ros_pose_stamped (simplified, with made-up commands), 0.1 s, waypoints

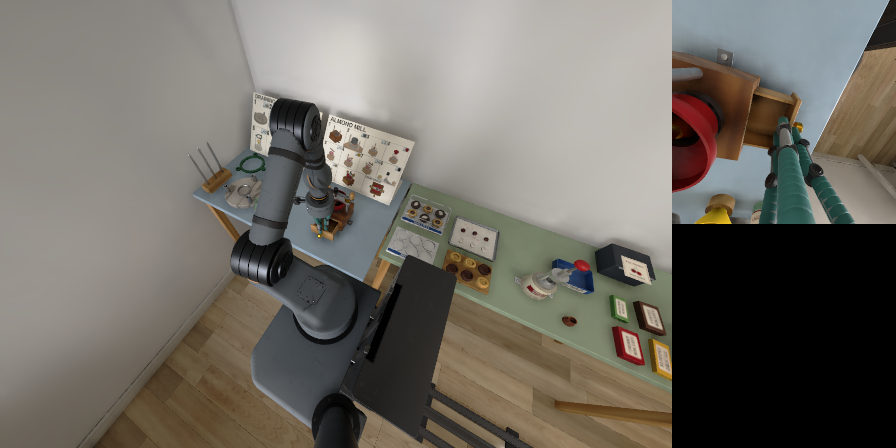R 271 -318 61, 0 0 -100, -87 50 0, 13. Camera -26 106 847, 27 -49 -83, -88 -48 0
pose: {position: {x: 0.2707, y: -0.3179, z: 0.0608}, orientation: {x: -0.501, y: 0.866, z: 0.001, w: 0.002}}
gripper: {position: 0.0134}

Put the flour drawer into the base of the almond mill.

pose: {position: {x: 0.2711, y: -0.3477, z: 0.0585}, orientation: {x: -0.501, y: 0.866, z: -0.002, w: -0.003}}
gripper: {position: 0.0004}
